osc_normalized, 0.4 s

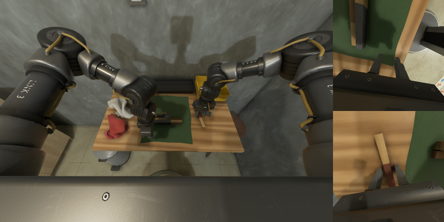R 504 -203 20, 0 0 -100, -15 99 0, 36. L 363 82 64, 0 0 -100, -100 2 0, 34. Base. Head 0 55. Camera 122 0 602, 57 0 -82, 0 -100 0

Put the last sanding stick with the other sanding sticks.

[-0.001, 0.002, -0.002, 0.000, 0.000, 0.000, 0.35, -0.040, 0.039, -0.008, 0.000, 0.000, 0.000, 0.39, 0.000, 0.000, 0.000, 0.000, 0.000]
